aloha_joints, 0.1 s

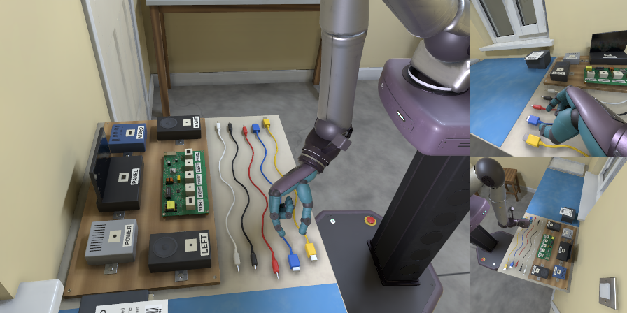R joints -21 62 -1 128 -26 -65 55, 391 251 50, -7 70 -71, 99 10 0, 16, tips 15 25 124, 15 68 125, 6 44 74, -10 40 66, -22 39 60. Torso joints 710. Base. Camera 545 690 656, -5 -74 -68, -100 4 3
[-0.371, 1.079, -0.025, 2.239, -0.460, -1.140, 0.955, 0.17, 0.015, 0.025, 0.124, 0.015, 0.068, 0.125, 0.006, 0.044, 0.074, -0.010, 0.040, 0.066, -0.022, 0.039, 0.060, 0.710, 0.000, 0.000, 0.000]

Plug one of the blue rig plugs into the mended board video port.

[-0.389, 1.094, -0.010, 2.224, -0.430, -1.135, 0.947, 0.17, 0.015, 0.025, 0.124, 0.015, 0.069, 0.125, 0.006, 0.043, 0.074, -0.010, 0.040, 0.066, -0.021, 0.039, 0.060, 0.710, 0.000, 0.000, 0.000]
